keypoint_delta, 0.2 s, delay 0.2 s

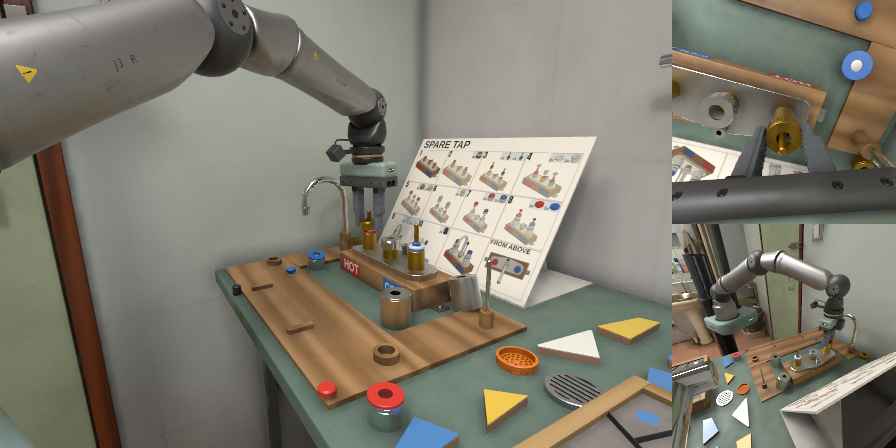R 61 176 763, 0 100 0, -74 0 67, 36. Base. Camera 285, -1 23 97, 100 4 0

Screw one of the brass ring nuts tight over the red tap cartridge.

R501496499492500507506500494 B500500500
